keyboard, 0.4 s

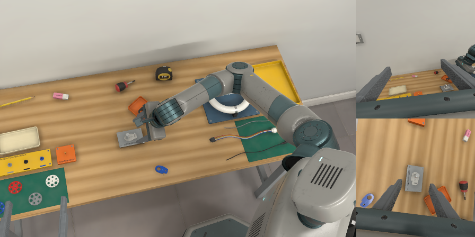R -11 1362 630, -37 92 15, -21 -24 95, 70. L -260 1051 265, -8 14 99, 99 -9 9, 128. Camera 2284, 9 89 45, 100 -10 0

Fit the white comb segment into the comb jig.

R> d14 r17 s5 i3 j8
